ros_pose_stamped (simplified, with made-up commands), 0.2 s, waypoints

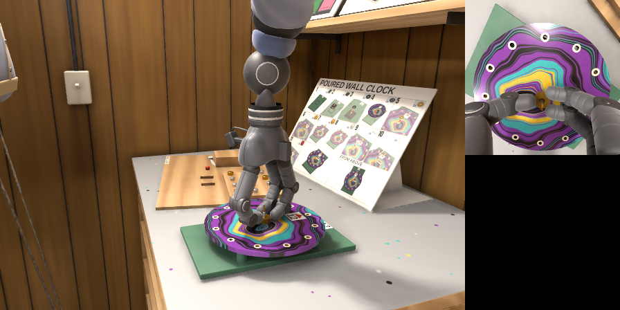R 622 -239 46, 1 1 -100, 86 50 1, 13, tips 0 -21 158, 15 13 161, -15 15 161. Camera 385 -804 337, 29 92 -27, 95 -30 0
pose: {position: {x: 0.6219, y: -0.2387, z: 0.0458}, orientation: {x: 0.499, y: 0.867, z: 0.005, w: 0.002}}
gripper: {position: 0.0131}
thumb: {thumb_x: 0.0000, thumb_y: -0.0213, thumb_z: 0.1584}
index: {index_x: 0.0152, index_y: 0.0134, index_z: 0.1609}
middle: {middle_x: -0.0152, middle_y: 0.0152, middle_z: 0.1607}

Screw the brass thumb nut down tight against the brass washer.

pose: {position: {x: 0.6213, y: -0.2381, z: 0.0453}, orientation: {x: 0.521, y: 0.853, z: 0.001, w: 0.002}}
gripper: {position: 0.0002}
thumb: {thumb_x: 0.0000, thumb_y: -0.0078, thumb_z: 0.1512}
index: {index_x: 0.0152, index_y: 0.0012, index_z: 0.1536}
middle: {middle_x: -0.0152, middle_y: 0.0019, middle_z: 0.1535}
